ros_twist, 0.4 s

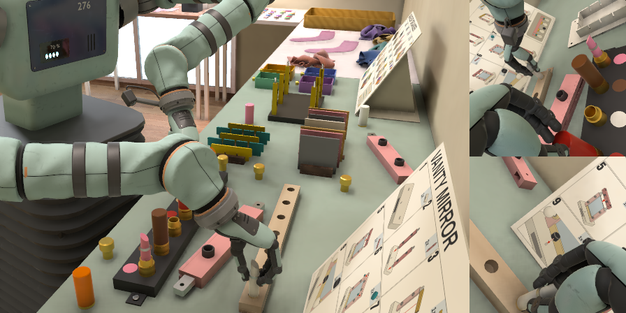R 622 -136 57, 0 0 -100, 91 41 0, 9, tips 13 29 105, 20 50 105, 6 50 105. L 407 -27 114, -1 -3 -100, -90 43 0, 11, tips 13 -27 104, 20 -53 105, 6 -50 105. Base. Camera 889 -613 513, -48 76 -43, 84 54 1

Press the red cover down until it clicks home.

right_twist: {linear: {x: -0.001, y: 0.000, z: 0.001}, angular: {x: 0.00, y: 0.00, z: 0.00}}
right_gripper: {position: 0.000}
right_thumb: {thumb_x: 0.000, thumb_y: 0.000, thumb_z: 0.000}
right_index: {index_x: 0.000, index_y: 0.000, index_z: 0.000}
right_middle: {middle_x: 0.000, middle_y: 0.000, middle_z: 0.000}
left_twist: {linear: {x: -0.002, y: 0.001, z: -0.024}, angular: {x: 0.00, y: 0.00, z: 0.00}}
left_gripper: {position: 0.002}
left_thumb: {thumb_x: 0.000, thumb_y: -0.011, thumb_z: -0.002}
left_index: {index_x: 0.000, index_y: 0.006, index_z: 0.000}
left_middle: {middle_x: 0.000, middle_y: 0.005, middle_z: -0.001}
cmd_vel: {linear: {x: 0.000, y: 0.000}, angular: {z: 0.000}}
